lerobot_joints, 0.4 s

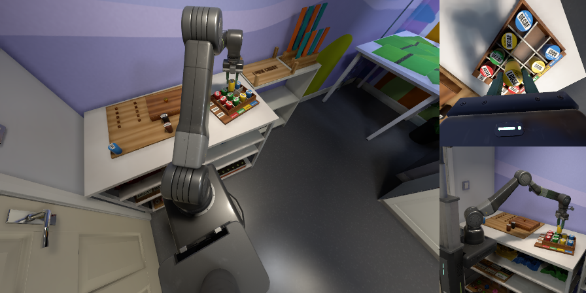R joints 36 60 47 0 73 -3, 571 -449 155, -1 0 -100, -55 -84 0, 40. Torso joints 534. Base. Camera -107 -32 720, 46 -22 -86, -44 -90 0
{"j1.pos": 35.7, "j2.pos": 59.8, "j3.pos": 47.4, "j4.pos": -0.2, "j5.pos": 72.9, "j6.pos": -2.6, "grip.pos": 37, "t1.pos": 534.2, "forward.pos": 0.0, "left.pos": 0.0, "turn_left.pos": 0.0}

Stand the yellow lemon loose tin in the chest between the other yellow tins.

{"j1.pos": 38.6, "j2.pos": 64.7, "j3.pos": 39.6, "j4.pos": -0.3, "j5.pos": 75.5, "j6.pos": -5.3, "grip.pos": 28, "t1.pos": 534.2, "forward.pos": 0.0, "left.pos": 0.0, "turn_left.pos": 0.0}
